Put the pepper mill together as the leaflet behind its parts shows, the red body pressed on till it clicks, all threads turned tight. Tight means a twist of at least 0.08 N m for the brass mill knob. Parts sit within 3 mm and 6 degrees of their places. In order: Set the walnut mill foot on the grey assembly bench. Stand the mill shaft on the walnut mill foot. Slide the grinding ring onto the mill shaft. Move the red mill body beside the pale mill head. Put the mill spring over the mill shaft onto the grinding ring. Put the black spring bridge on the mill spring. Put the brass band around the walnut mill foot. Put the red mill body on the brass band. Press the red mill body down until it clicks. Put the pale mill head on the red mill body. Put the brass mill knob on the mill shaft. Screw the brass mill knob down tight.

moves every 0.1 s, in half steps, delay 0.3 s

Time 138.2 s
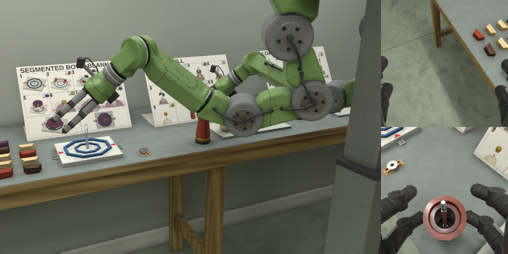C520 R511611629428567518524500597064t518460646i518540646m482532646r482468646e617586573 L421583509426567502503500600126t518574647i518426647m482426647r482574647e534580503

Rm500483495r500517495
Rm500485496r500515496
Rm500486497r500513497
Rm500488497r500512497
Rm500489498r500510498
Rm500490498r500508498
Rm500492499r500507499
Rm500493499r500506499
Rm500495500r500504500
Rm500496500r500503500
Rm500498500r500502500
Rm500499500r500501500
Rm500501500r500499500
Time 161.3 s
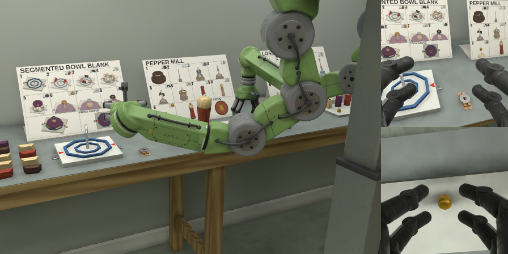C520 R557634651500600500407500464034t518475647i518525647m482524646r482475646e607586594 L449597567486516598599500514071t518543647i518457646m482457646r482544646e534593503

L568522569514534498500
L574522570513532497500
L580524568510528498500
L584524568510526498500
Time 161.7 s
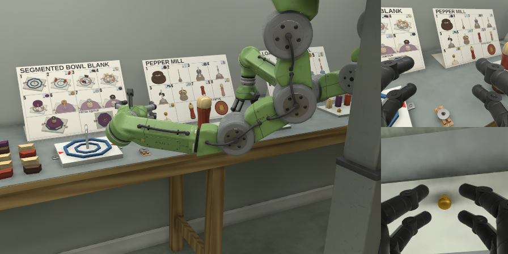C520 R557634651500600500407500464034t518475647i518525647m482524646r482475646e607586594 L460601580511506599599500489071t518543647i518457646m482457646r482544646e529594506

L584522568510524498500
L584524568508524497500
L582524567509524496500
L582524567509524496500
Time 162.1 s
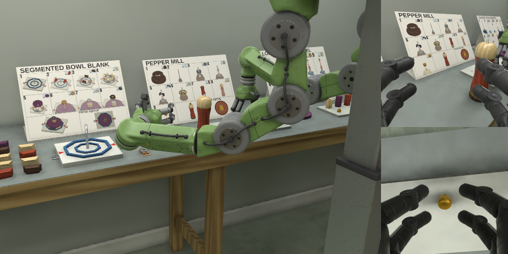C520 R557634651500600500407500464034t518475647i518525647m482524646r482475646e607586594 L475606593528499596596500472071t518543647i518457646m482457646r482544646e530595510

L582522567509522496500
L578522563506522497500
L567520553506518497500
L548512538504514497500
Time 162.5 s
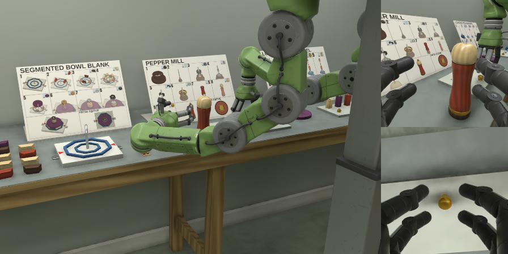C520 R557634651500600500407500464034t518475647i518525647m482524646r482475646e607586594 L494611609546491588589500454071t518543647i518457646m482457646r482544646e530597518

L523506516
hold
hold
L501496498
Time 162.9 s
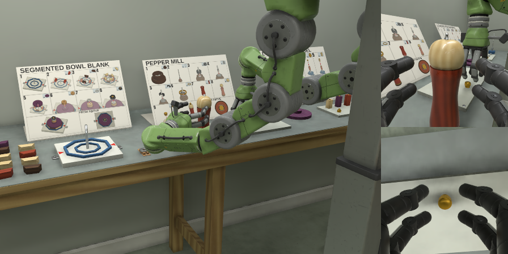C520 R557634652500600500407500464034t518475647i518525647m482524646r482475646e607586594 L506615619555486582583500444071t518543647i518457646m482457646r482544646e529597523

hold
hold
R501500498
hold
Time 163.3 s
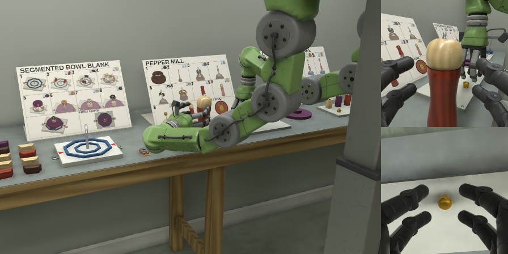C520 R557634651500600500407500464034t518475647i518525647m482524646r482475646e607586594 L506615619556486582583500444071t518543647i518457646m482457646r482544646e529596523

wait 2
R501514498 L510500512
R501528498 L519500524
R503532499 L525500531
R503528499502500501500 L523498530
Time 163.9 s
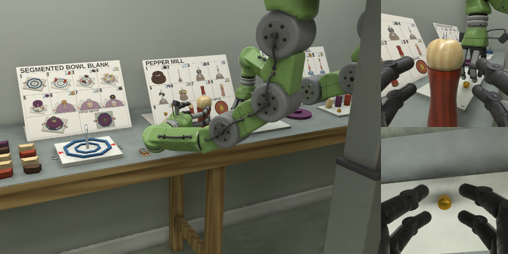C520 R557634651500600500407500464034t518475647i518525647m482524646r482475646e607586594 L506615619556486582583500444071t518543647i518457646m482457646r482544646e529596523

R504524497 L522498527
R502522496 L519498524
R501512498 L513498514
hold
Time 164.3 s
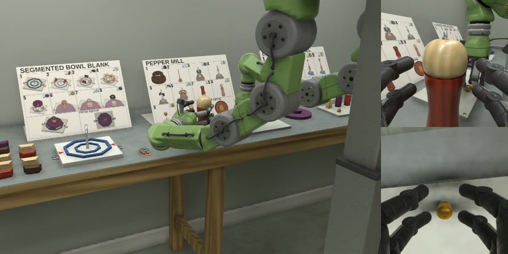C520 R557641651500600500407500464034t518475647i518525647m482524646r482475646e607589593 L511615626556486582583500444071t518543647i518457646m482457646r482544646e530596526

hold
Rt500503500i500497500m500498500r500503500 Lt500497500i500503500m500503500r500497500
Rt500505500i500495500m500495500r500505500 Lt500492500i500509500m500509500r500491500
Rt500505500i500495500 Lt500488500i500512500m500512500r500488500
Rt500505500i500495500m500495500r500505500 Lt500489500i500511500m500511500r500488500
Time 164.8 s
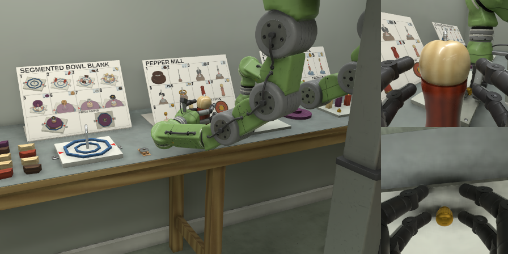C520 R557643651500600500407500464034t518475647i518525647m482524646r482475646e607589593 L513615628556486582583500444071t518543647i518457646m482457646r482544646e530596527

Rt500505500i500495500m500495500r500505500 Lt500490498i500514498m500514498r500486498
Rt500501500i500498500m500499500r500501500 Lt500477492i500535488m500532489r500468489
Rt500508497i500488496m500489496r500511496 Lt500464485i500551475m500547476r500454477
Rt500514494i500479491m500479491r500521491 Lm500545478r500456478
